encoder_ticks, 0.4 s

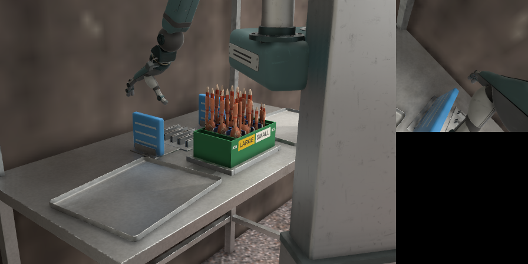R joints -30 62 89 -8 -8, 601 330 176, 5 -7 -100, 80 60 0, 96, tips 15 -36 106, 21 130 107, 4 130 108. Torso joints 916. Base. Camera -738 449 522, 93 -20 -32, -21 -98 0
1701,2751,3065,1952,1956,96,15,-36,106,21,130,107,4,130,108,916,0,0,2048

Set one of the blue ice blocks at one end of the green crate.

1699,2816,3028,1921,1958,96,15,-36,107,21,130,107,4,130,109,916,0,0,2048
